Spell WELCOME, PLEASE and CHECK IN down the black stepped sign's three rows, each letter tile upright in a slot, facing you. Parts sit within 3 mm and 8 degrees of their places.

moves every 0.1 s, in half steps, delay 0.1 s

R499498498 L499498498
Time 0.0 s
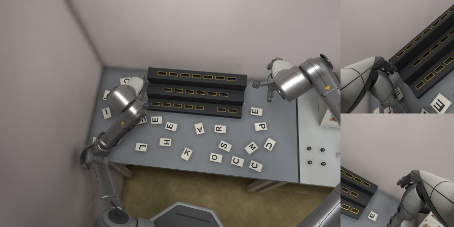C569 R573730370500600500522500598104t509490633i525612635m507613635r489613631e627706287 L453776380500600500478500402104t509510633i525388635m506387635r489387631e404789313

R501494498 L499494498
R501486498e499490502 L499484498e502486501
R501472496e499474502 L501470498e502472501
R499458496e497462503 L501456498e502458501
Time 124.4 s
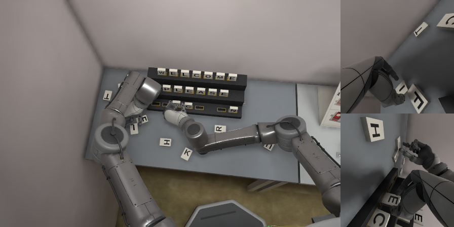C569 R488793376512553584401504511018t515526634i516572635m507548568r489547560e593748328 L440801357505593464599500515025t514478634i516420636m507453580r489456571e443706307

R502506501496500501500 L501518498
R502502499496500501500
R504498499
hold
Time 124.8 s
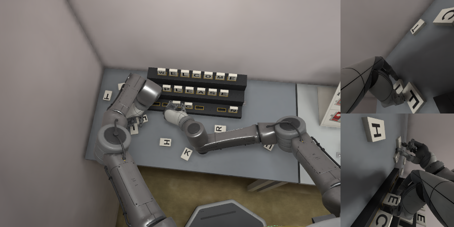C569 R488794376512555583401504512018t515526634i516572635m507548568r489547560e593749328 L440805357505593464599500514025t514478634i516420636m507453580r489456571e444709308

hold
R501498498
hold
R501498498
hold
R501498498
hold
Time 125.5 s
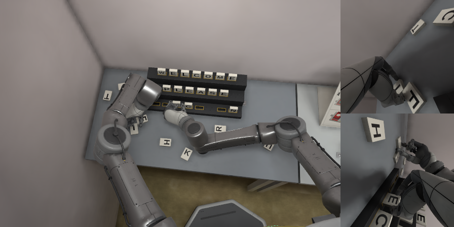C569 R488794376512555583401504511018t515526634i516572635m507548568r489547560e593749328 L440804357505593465599500514025t514478634i516420636m507453580r489456571e444709307

hold
R501504498t500505499i500495499 L503500497t501495500i500505500
R501510498t500501500i500500501 L504502499t501494500i500507500
Rt500499500i500501500 L502502499t501494500
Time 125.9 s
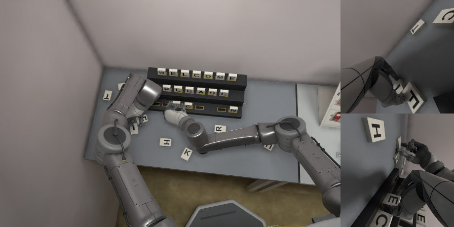C569 R488794376512555583401504512018t515526634i516572635m507548568r489547560e593749328 L440805357505593465599500514024t514477634i516421636m507453580r489456571e444709307

R503502495 L501502498t501495500i500508499
R500498485t500499500i500501499 Lt501495500i501509499
R503496472i500501500 L503500497t500497499i501508498
R524484465i500501500e520498505 Lt501489497i503514497m500500497r500500498
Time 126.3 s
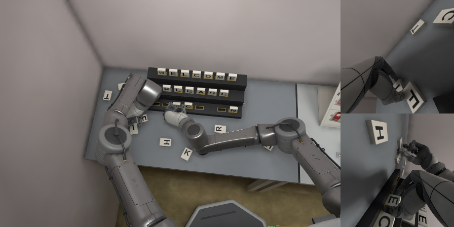C569 R488796375512555583401504511021t514524634i516573636m507548568r489547560e593750327 L440805357505593465599500514017t515472635i515425636m507453580r489456571e444709308

R551472466i500502500m500499504r500498504 L503498497t501481494i503521494r500500497
R586466473t500502500m500499506r500499505 L503496497t502479494i503521494m500500496r500500497
R612464479m500500508r500499506 L506490498504500501500t502479494i503521494m500500497r500500497
R628464485m500500507r500499506e619482512 L514474496519502501500t501486496i502515496m500500497r500500497
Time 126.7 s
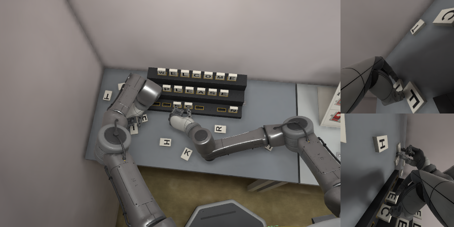C569 R497791368511555583401504511021t514524634i516575635m507547571r489545563e603750328 L440805357505593465599500514015t515471634i516427636m507453577r489456569e444709308

R631464488499502498500m500500502r500499505e622474507 L531456494535504501500t500491498i501510498m500500497r500500497
R632466490m500500502r500498504e624470498 L566444491552506501500t500490498i501511498m500500497r500500497
R630466491m500500502e623466488 L604440493560508501500t501487497i502513497m500500497r500499497
R631470494e625460481 L628448497556508500500t501485496i502515496m500500497r500499497
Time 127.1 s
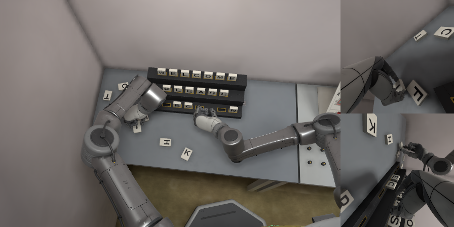C569 R523784366511555583401504511020t514526634i516576635m507547576r489544570e629746329 L447798357503599487599498511016t515472634i516427636m507453573r489456565e436699303

R633470496m499500502r500500501e625454473 L635458502549506499500t502483495i503517495m500500497r500499497
R632472498m499500502e625448465 L636470506545506498500t502481495i503519495m500500497r500499498
R630470499e623440455 L636474506543506499500t501483496i502517496m500499497r500499498
R632470498m500500501e622432445 L636480506542504501500t501489498i501511498r500499499
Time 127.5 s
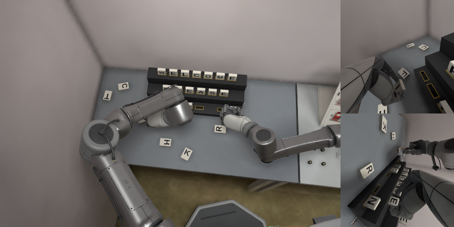C569 R550778365512555582401504511020t514526634i516576635m507547579r489543571e655736324 L474789359504597525600495504016t515472634i516427636m507453570r489455561e440693307

R631470496e616424436 L636484506542504501500t500490498i501510498r500499499
R630472499e607420428 L636488508542504501500t501489497i502511497
R628472499e599414420 L635492510544506501500t501487497i502513497
R620474499e584414420 L634500512548506500500t501489497i502511497e632532538
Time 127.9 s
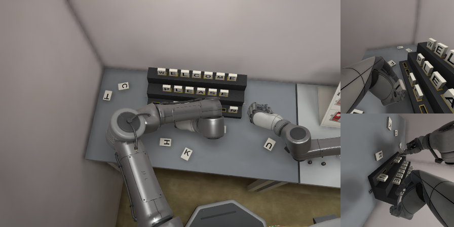C569 R577772365512555582401504511020t514526634i516576635m507547580r489543572e679721311 L502785362504585552600495500017t515472634i516427636m507452568r489454560e459696317

R609476498e567418424 L630508513551506499500t501487497i502513497e661514532
R586480498 L618516516556508500500t501485496i502515496e666524518
R564484500 L603522521558508501500t501483495i502517495e647548501
R531492500 L567528518552506501500t502481495i503519495e613558489
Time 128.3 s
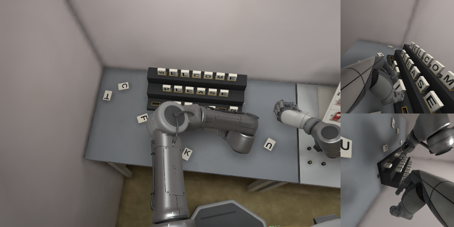C569 R600767364512555583401504512020t514526634i516576635m507547580r489543572e694704295 L530785367507561579600497493017t515472634i516427636m507452568r489454560e489701323

L533528514542504501500t502479494i503521494e587544485
L508518508523504500500t502479494e547526490
Lt502479494e515510496
Lt502482495i503517495
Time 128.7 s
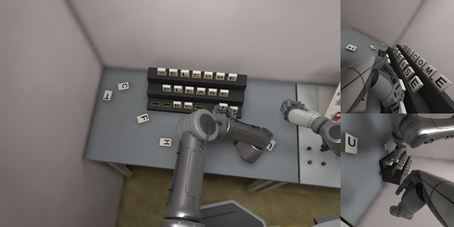C569 R604767365512555582401504512020t514526634i516576635m507547580r489543572e696701292 L540790371510536593599500489016t515472634i516427636m507452568r489454560e508710321

R499498496 L497498497t501488497i502511497
Lt501490498i502509498
Lt501490498
R498498499 L495498497t501490498
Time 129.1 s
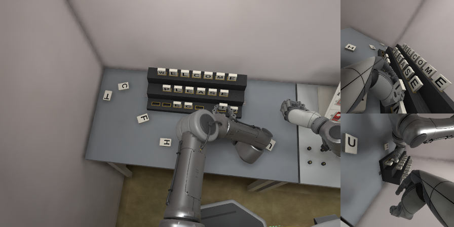C569 R604767365512555582401504512020t514526634i516576635m507547580r489543572e696701292 L540790371510536593599500489017t515472634i516427636m507452568r489454560e508710321

R496498499 L493498498t501490498
L493498498
hold
hold
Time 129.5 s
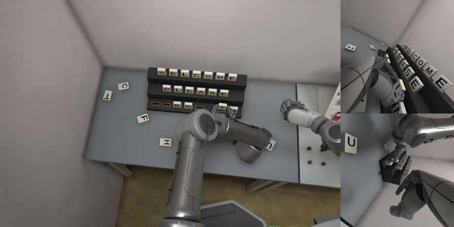C569 R604767365512555582401504512020t514526634i516576635m507547580r489543572e696702292 L539790371510536593599500489017t515472634i517427636m507452568r489454560e507710321

L499504496502498493500
L497510495505498486500
L497512495503498489500
L497508497
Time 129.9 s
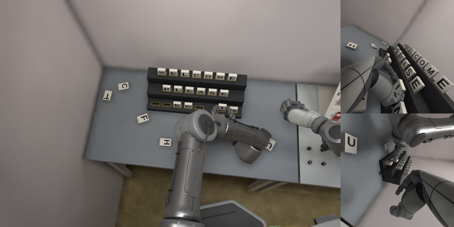C569 R604767365512555582401504512020t514526634i516576635m507547580r489543572e696702292 L539791371511534593599496490017t515472634i517427636m507452568r489454560e506711321

L499506496
L499506496
L499506498498500501500
L500506500496500499500
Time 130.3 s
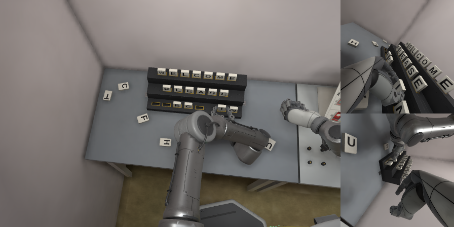C569 R604767365512555582401504512020t514526634i516576635m507547580r489543572e696702292 L539793370511534593599494490017t515472634i517427636m507452568r489454560e506713320

L500502500496500499500
L498500499
hold
hold
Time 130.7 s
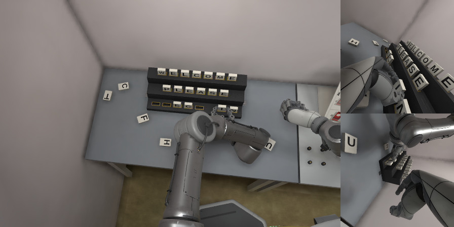C569 R604767365512555582401504512020t514526634i516576635m507547580r489543572e696702292 L539794371511536593599493490017t515472634i517427636m507452568r489454560e506713320

L499504496t501492498i500507498
L499510496t500497500i500503500
Lt500501500i500499500
L497500495
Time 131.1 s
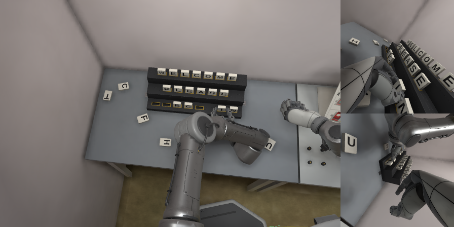C569 R604767365512555582401504512020t514526634i516576635m507547580r489543572e696702292 L539795371511536593599493490018t515473634i516426636m507452568r489454560e506714320

L496498485t500501500
L494496470498498501500t500501500i500499500
L492486461492484494500e511480503
L487476452484466488500i500498500m500501504r500501503e503472505
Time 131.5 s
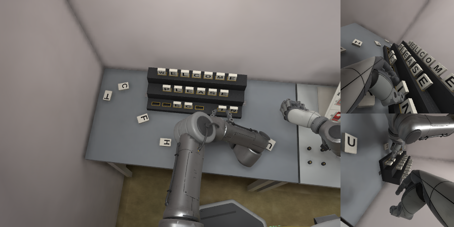C569 R604767365512555582401504512020t514526634i516576635m507547580r489543572e696702292 L538795367510537592599493492020t514474634i516425636m507452568r489454560e506714320

L470468442475448482500i500499500m500501506r500501506
L447466433467438478500m500500506r500501506e447478510
L424468433464432474500m500500507r500501506e433462512
L409474437464430474500m500500506r500501505e420456509
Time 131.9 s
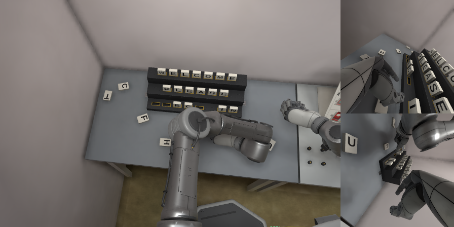C569 R604767365512555582401504512020t514526634i516576635m507547580r489543572e696702292 L530790354484554582593482530020t514475634i516424636m507452574r489455566e501709322

L398480442464430474500m500500502r500502504e403458503
L393488447462430475500m499500502r500501503e402456497
L394494458462430475500m499500502e391470487
L398500467464430474500
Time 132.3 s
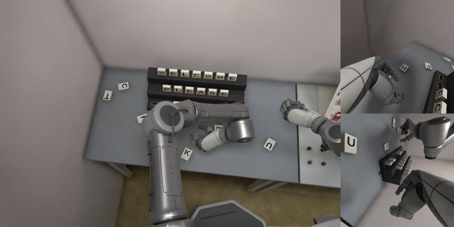C569 R604767365512555582401504512020t514526634i516576635m507547580r489543572e696701292 L508787341462577552563481575020t514475634i516424636m507453578r489457571e482699322

L411510476467432476500
L428516486467438478500m500500501
L451518494475452482500i500501499
L468514498482464486500
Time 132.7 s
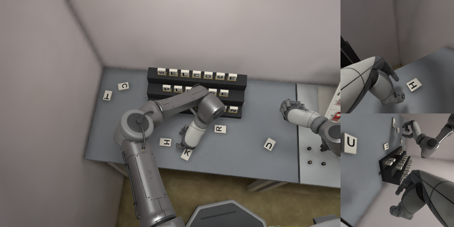C569 R604767365512555582401504512020t514526634i516576635m507547580r489543572e696701292 L492790336461591513521495598020t514475634i517423636m506453580r489457571e460702317

L487508497490480492500
hold
hold
L498498499
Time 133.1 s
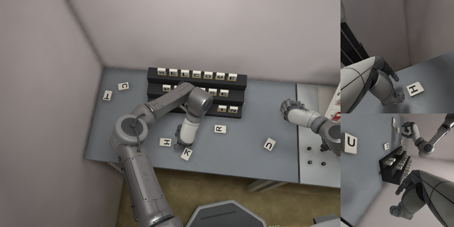C569 R604767365512555582401504512020t514526634i516576635m507547580r489543572e696701292 L489792336465593503509501600020t514475634i517424635m506453580r489457571e456706314

L494502500t500502500i500497500
L473518501t499504500i499496500
L455534502
L453544502t500502500
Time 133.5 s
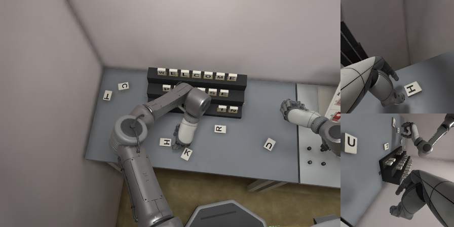C569 R604767365512555582401504512020t514526634i516576635m507547580r489543572e696701292 L486795336464593503509500600024t514477634i516421635m506453580r489457571e455707314

L465544501
L481536499
L493528498
hold
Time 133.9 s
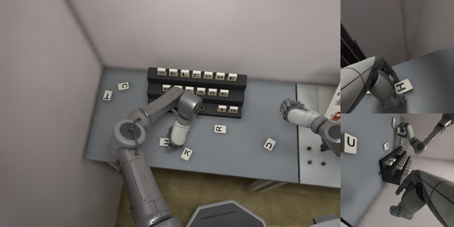C569 R604767365512555582401504512020t514526634i516576635m507547580r489543572e696701292 L480803337464593503509501600025t514478634i516420635m506453580r489457571e454712312

L499504496
hold
hold
Rt500499500i500501500 L498500499t500498500i500501500
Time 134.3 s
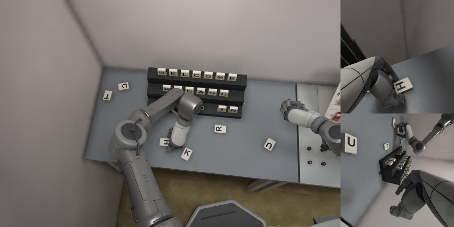C569 R604767365512555582401504512020t514526634i516576635m507547580r489543572e696701292 L480804337464593503509500600025t514478634i516420635m506453580r489457571e454713312

R497496497499500502500t500498500i500502500 Lt501494500i500504500
R489496497485504512500 L499502498
R476498496467508523500 Lt501495500i500504500
R441504489450510532500 Lt501496500i500504500
R404510482442510538500 Lt501496500i500504500
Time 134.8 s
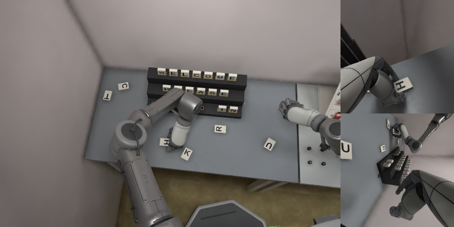C569 R602767364509565575401498514022t514524634i517578635m507547580r489543572e696700293 L480805337464593503509500600019t515474634i516424635m506453580r489457571e454713312

R378516476441508536500 L497500497500500500500t501495500i500504500
R371518472446506529500e435532590 Lt500495499
R370522468452504523500e426534590 L497496497t501488497i501511497m500500497r500500497
R370522468456504520500 L497492497501498498500t501481495i502518495
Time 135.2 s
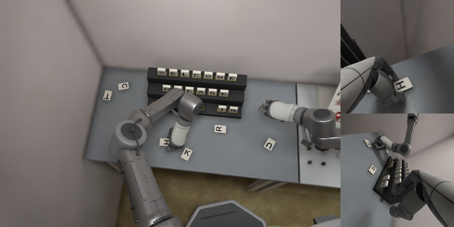C569 R579772359494590543405482525023t514524634i517578635m507547580r489543572e686706308 L480804337464593504509500600017t515472635i516425636m506453580r489457571e454713312

R372524470457502518500 L496478499511488487500t501484495i502517495m500500496r500500497
R372526468458502515500 L495464503520476474500t500491498i501509498m500500497r500500497
R371526466460502513500 L489450513531464461500t500492498i501508498m500500497r500500497
R369528466459502511500 L488446524539456451500t500492498m500500497r500500497
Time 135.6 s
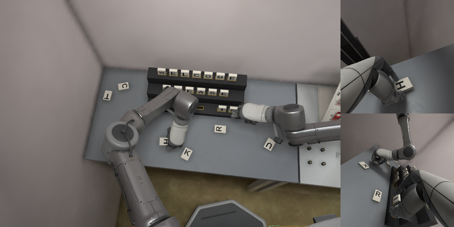C569 R551778352482598513408479533023t514524634i517578635m507547580r489543572e668715324 L480801337472596508501492600015t515471634i516426635m507453576r489456568e446709309

R371530466459504511500 L485446537543452445500t500490497i501511497m500500497r500500497
R373534465457504509500e386536545 L486452547545452445500t501487497i502513497m500500497r500499497
R384536467452504506500 L488460557545452445500t501485496i502514496m500500497r500499497
R397538469451504503500 L490468565545452445500t501483496i503516496m500500497
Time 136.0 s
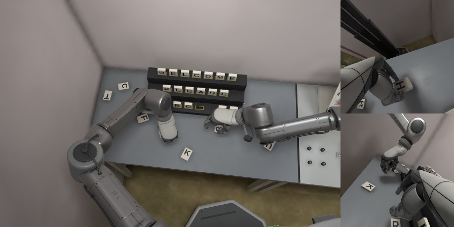C569 R524785344476596483410485541023t514524634i517578635m507547580r489543572e646724334 L479791346500595532463471588016t515472634i516426635m507453572r489456564e424705292

R427534476457506501500 L489478569545452445500t501481495i502518495m500499497r500499498
R458526482465506499500 L492486570547452444500t501481495
R485512491479504499500 L495498567547452444500t501482495i502518495m500499498r500499499
L498508563546452447500t501482495r500498499
